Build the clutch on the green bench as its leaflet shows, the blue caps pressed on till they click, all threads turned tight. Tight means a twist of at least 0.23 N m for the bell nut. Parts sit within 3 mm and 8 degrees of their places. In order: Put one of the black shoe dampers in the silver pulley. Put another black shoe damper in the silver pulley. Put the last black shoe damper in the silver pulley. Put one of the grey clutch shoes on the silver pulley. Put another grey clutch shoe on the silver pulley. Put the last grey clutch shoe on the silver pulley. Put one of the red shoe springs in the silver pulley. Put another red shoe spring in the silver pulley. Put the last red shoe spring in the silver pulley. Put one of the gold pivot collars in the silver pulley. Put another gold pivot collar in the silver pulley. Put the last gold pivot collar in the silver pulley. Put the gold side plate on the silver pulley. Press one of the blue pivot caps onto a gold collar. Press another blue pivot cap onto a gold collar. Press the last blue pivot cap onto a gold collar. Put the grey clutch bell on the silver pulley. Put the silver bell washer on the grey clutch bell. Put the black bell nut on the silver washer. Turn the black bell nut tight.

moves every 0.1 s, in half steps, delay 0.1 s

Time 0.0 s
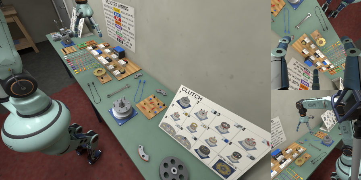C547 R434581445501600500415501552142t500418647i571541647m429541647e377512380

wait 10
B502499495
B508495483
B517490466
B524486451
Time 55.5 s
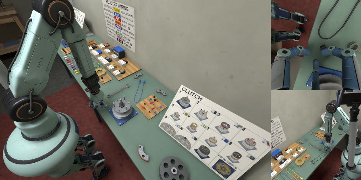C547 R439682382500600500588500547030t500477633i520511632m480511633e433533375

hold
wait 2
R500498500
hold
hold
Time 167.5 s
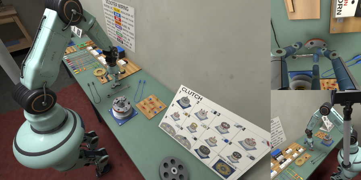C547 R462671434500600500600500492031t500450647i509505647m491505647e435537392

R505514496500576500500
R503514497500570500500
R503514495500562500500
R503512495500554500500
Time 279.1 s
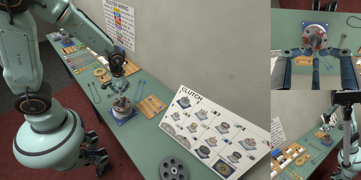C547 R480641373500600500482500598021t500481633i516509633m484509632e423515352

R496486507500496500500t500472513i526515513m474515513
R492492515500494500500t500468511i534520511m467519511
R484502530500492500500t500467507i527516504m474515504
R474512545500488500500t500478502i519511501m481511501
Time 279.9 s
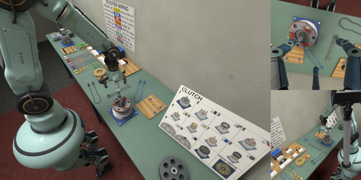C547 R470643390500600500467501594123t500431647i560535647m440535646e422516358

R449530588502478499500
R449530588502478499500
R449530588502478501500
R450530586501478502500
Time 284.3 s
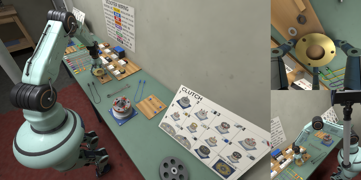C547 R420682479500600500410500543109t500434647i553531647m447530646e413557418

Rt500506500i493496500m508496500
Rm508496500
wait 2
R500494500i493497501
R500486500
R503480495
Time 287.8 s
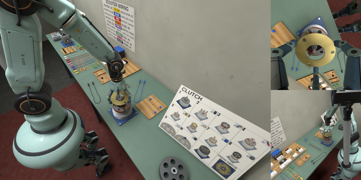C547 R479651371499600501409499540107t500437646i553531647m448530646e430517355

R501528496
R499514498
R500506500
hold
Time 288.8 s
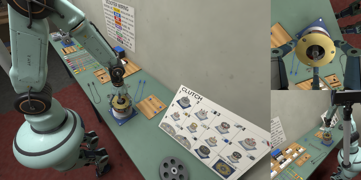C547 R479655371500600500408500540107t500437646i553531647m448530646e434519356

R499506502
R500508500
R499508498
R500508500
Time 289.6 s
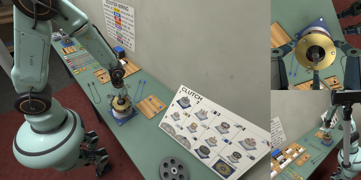C547 R479658371500600500408500540103t500437646i552531647m452529647e436521357

hold
hold
Ri495495500m502498500
Rt500502500i498498500m501499500
Rt500499500i500501500m500501500
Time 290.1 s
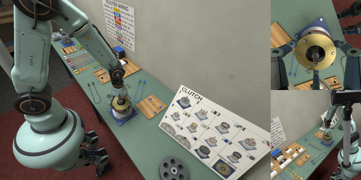C547 R479658371501600500408501540103t500437646i552531647m452529646e436521357

Rt500498500i502502500m498502500
Rt500496500i504502500m496502500
Rt500490500i509505500m487507500
Rt500493500i509504500m486506500
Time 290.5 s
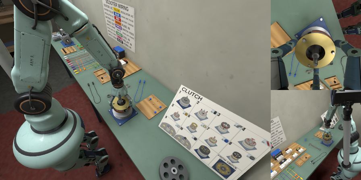C547 R479658371501600500408500540114t500432646i556533647m447532647e436521357

Rt500497500i505502500
Rm497501500
Ri499499500m502499500
Rt500501500
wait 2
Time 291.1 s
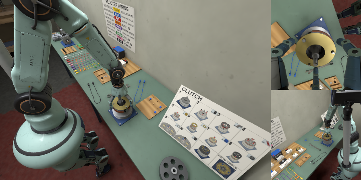C547 R479658371500600500408500540124t500430646i561535647m439535647e436521357

R500494500
R500484500
R500478500
R500478500
R500484500
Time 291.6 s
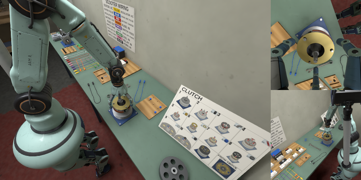C547 R479655371501600500408500540124t500430647i561535647m439535647e433519356

R500494500
hold
hold
R500500500500498500500
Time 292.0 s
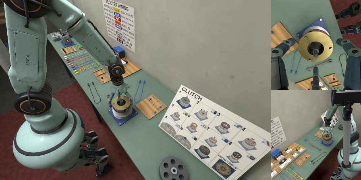C547 R479653371500600500408500540124t500430647i561535647m439535647e432518356

hold
hold
R500492500t500506500i494496500m506497500
R502480499t500511500i490494500m510494500
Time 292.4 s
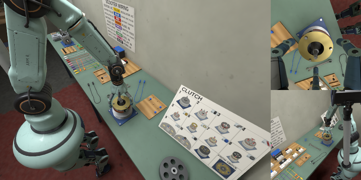C547 R479652371501600500408500539122t500431647i560535647m440535647e431518355

R506466500i490494500m510494500
R513460500t500508500i490494500m510494500
R527472498t500505500i490494500m510494500
R545488497t500504500i490494500m510494500
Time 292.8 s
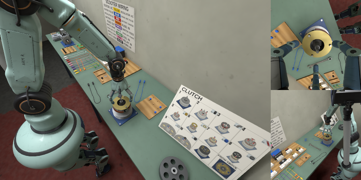C547 R482645371501600500408501539095t500442647i547527647m453527647e428516353

R566510497t500506500i490494498m510494498
R580528497t500508500i490494494m510494494
R588538495t500509500i490494490m510494490
R594540495t500509499i489494488m511493488
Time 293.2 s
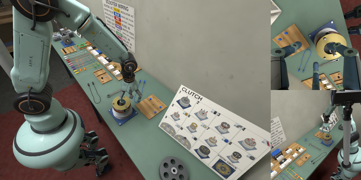C547 R499650370500600500408500539069t500451647i534519641m466520641e442523356

R594540495t500512493i490494491m510494491
R596540495t500512490i490495495m510495495
R597542497t500512488i491495499m509495499
R593544496t500511492
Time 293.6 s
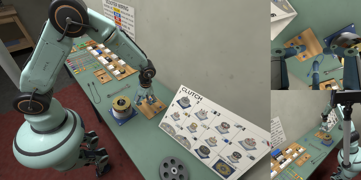C547 R520659369499600500408499539042t500465637i522513633m478513633e458536357

R578556496499498498500t500508496i496497500m505497500
R562566497t500506498i496497499m504498499
R541566498t500506499
R518558499t500507500m502499500
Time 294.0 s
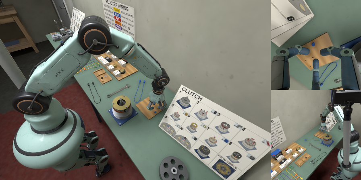C547 R534672368499600500408499538027t500475633i517510632m483510632e471551358

R506542500t500505500i499500500
R502524499t500504500
R500510500t500500499i497499499m503498499
Rt500503497i493496496m506496496
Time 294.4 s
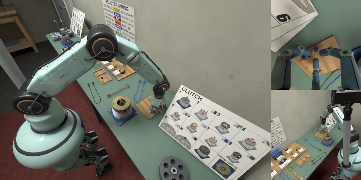C547 R535679368500600500408500538022t500480632i516509632m484509633e473555358

Rt500501499i498499499m502499499
R500500500t500501501i502501501m498501501
hold
hold
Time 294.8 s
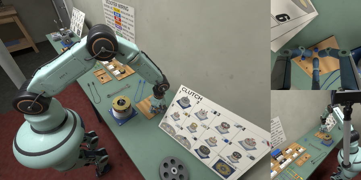C547 R535679368500600500408500538019t500481632i515509632m485508632e473555358

hold
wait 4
R498508501
R498514499
R498520499501502502500
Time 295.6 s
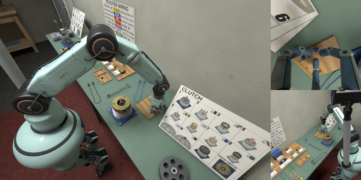C547 R534680368500600500408500538021t500481633i516509632m484509633e474556358

R499524498
R500522500
R500516500
hold
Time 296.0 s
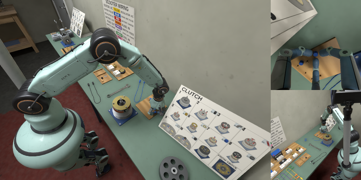C547 R534684368499600500408499539021t500481633i516509632m484509633e476559358

hold
hold
R500502500t500505500i496498500m504498500
hold
R500500500t500505500i496498500m504498500
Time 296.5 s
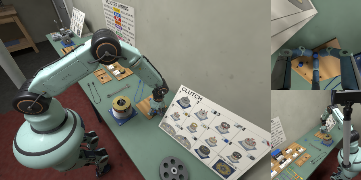C547 R534685367499600500408499539018t500483633i515509632m486508633e476559358

Rt500504500i496498500m504497500
Rt500504500i496498500m504497500
Rt500499500i498499500m501500500
Rt500501498i497498498m503498497
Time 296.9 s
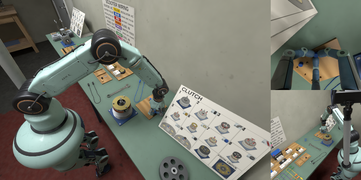C547 R534685367499600500408500539010t500487633i511507633m489507634e476559358

Rt500504496i494496495m507496494
Rt500507495i492495493m509495493
Rt500505497i493496495m507496495
Rt500504498i495497496m506497496
Rt500505498i494497496
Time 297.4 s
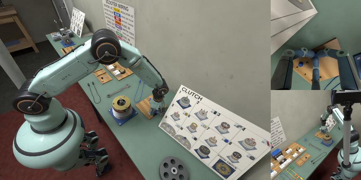C547 R534685367499600500408500539008t500487632i510506632m490506632e476559358

R500496500t500505497i493496495m507496495
R500490500t500506496m508496494
R498476501500498500500
R494458500500496500500
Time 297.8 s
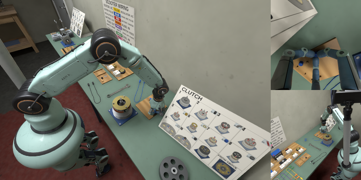C547 R534683367499600500408499539008t500488632i511506632m490506632e475557358

R480446497500496500500
R460442493500494500500
R439444491500494500500
R422452490500494500500
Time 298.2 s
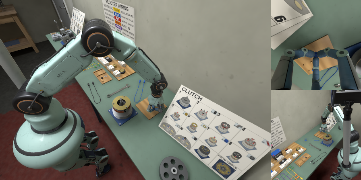C547 R528672367500600500406500535008t500488632i511506632m490506632e466545357

R411456489500492500500
R409458487501492502500
R409458487501492502500
R411458489501492502500
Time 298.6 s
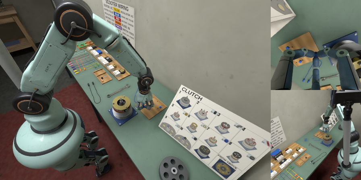C547 R509662364501600501405500530008t500488632i511506632m490506632e452530355

R418462489499494502500
R428468490499494502500
R443476492
R461486495501496502500
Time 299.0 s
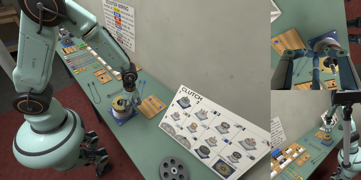C547 R492654362501600500403501525008t500488632i511506632m490506632e439521353

R476496497
R489508499
R496512501
hold
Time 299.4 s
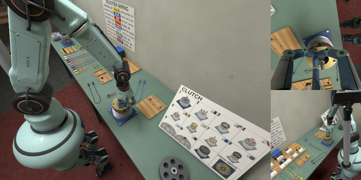C547 R487654361500600501403500524008t500488632i511506632m490506632e437520353

hold
Ri492495494m507495495
hold
hold
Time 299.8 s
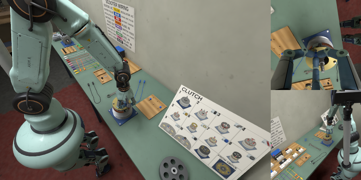C547 R487654361500600501403500524008t500488632i510506632m490506632e438520353

R500502500
R500504500
R500506500
R500506500
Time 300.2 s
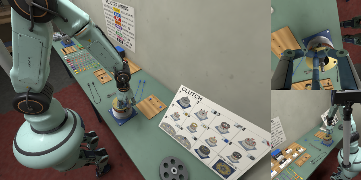C547 R487655361500600501403500524008t500488632i510506632m490506632e438521353

R500506500
R500508500
R500510500
R500508500
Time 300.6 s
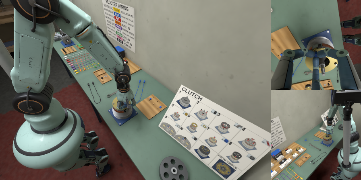C547 R487657361500600501403500524008t500488632i510506632m489506632e440522353

R500506500499498498500
hold
R500500500500500500500
hold
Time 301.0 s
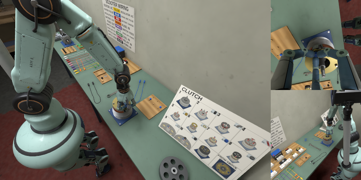C547 R487657362500600501403500523008t500488632i510506632m489506632e440522353

hold
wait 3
Rt500508495i490493492m510494493
R502502499t500511492i487491488m514492489
R502504499
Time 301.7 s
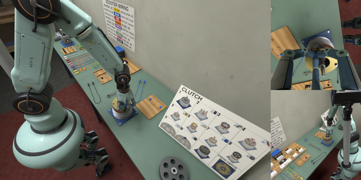C547 R487657362500600501403500523008t500488632i510506632m489506632e440522353

R500506500
R499506498
R499506498i486491488
R500508500
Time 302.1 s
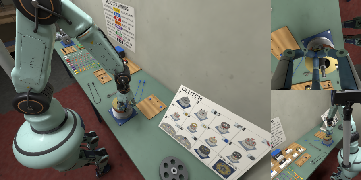C547 R487658362501600501403500523008t500488632i510506632m489506632e440522353

R500510500
R500512500
hold
hold
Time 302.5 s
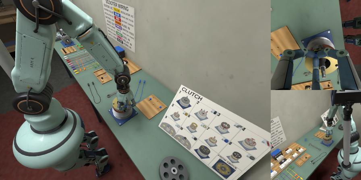C547 R487658362501600501403500523008t500488631i510506631m489506632e441522354

R502500499
hold
hold
hold
R500500500
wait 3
Rt500509494i488492490m512492490
R500504500t500504497i495496496m505497496
R499510498t500499500i501500500m499500500
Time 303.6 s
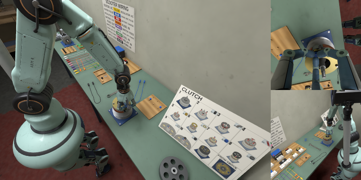C547 R487658362500600501403500523008t500488632i510506632m489506632e440522354

Rt500497500i502501500m498501500
Rt500495501i504503501m496502501
R502506499i504502501
Rt500497500m497502500
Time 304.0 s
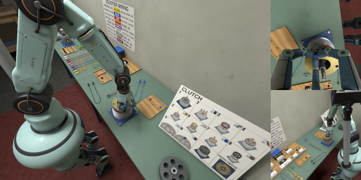C547 R487659362500600501403500523015t500484632i513508632m487507632e441523354

R500502500
Ri502501501
Rm498501501
Ri503501501m498501501
R500496500
R500488500i503501501
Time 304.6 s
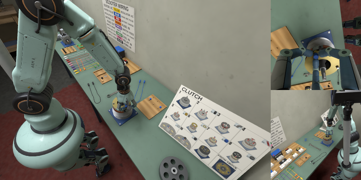C547 R487659362500600501403500523020t500482632i515509632m484509632e441523354

R504478501500510500500i501501500
R509470504500520500500m501500500
R523478508500528500500t500499501
R539494512499534502500
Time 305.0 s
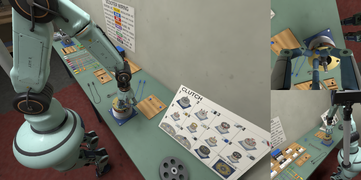C547 R490654362501600501407500536021t500482632i516510632m484509632e439521353

R559510516499540502500i500500501
R575522522500546500500
R589528526500554500500
R600532529500560500500
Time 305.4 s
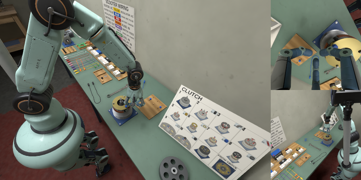C547 R505658367499600500425499566021t500481633i516510633m484509632e450529356

R610536532499566498500
R611536532499566498500
R605532530499562498500
R598532528499560498500
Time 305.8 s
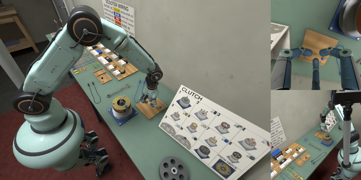C547 R529665373499600499466500594021t500481633i516510633m484509632e466545360

R580538524499556498500
R562544519501550498500
R541546513501542498500
R521546506499536498500
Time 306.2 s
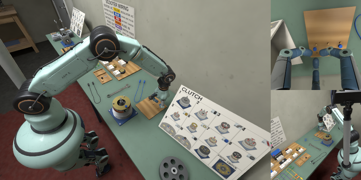C547 R543674377499600500503500600021t500481633i516510633m484509632e475560362

R507538502499524498500
R502524501502512499500
R500510500
hold
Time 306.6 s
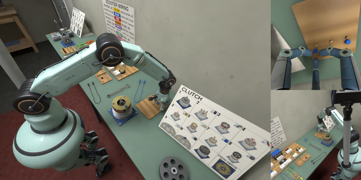C547 R544680378499600500515500599021t500481633i516510633m484509632e477565363

R500500500
hold
hold
R500506500499500498500
R502512499
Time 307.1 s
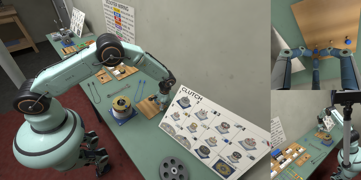C547 R544681378500600500515500599021t500481633i516510633m484509632e477564363

R502516501
R502518501
R501518502
R500514500
